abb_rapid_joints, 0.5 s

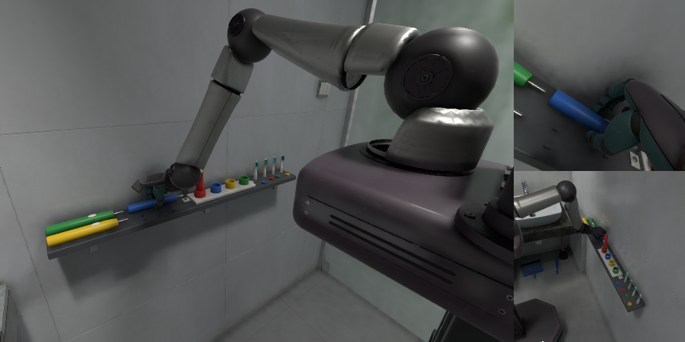R joints -2 79 19 83 20 -44 -25, 684 141 23, 36 3 -93, 93 -3 36, 28, tips 15 25 124, 24 69 126, 6 67 125, -10 40 66, -21 39 60. Torso joints 928. Base. Camera -24 394 415, 66 -66 -37, -69 -72 6
MoveAbsJ [-1.7,79.2,18.5,83.2,19.8,-44.4,-25.1], vmax, fine, tool0;
g_MoveTo 28.3;
Set_thumb [15.3,24.8,124.1];
Set_index [23.7,68.7,125.7];
Set_middle [6.3,67.5,125.0];
Set_ring [-9.8,40.0,66.0];
Set_little [-21.4,39.0,59.6];
Set_torso [928.4];
Set_base [0.0,0.0,0.0];

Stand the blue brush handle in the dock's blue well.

MoveAbsJ [-1.7,79.5,18.4,82.4,20.1,-43.5,-25.4], vmax, fine, tool0;
g_MoveTo 21.3;
Set_thumb [15.5,28.6,124.6];
Set_index [24.0,62.5,125.2];
Set_middle [6.3,66.0,125.4];
Set_ring [-9.9,40.0,65.3];
Set_little [-21.2,39.0,59.7];
Set_base [0.2,0.1,0.0];
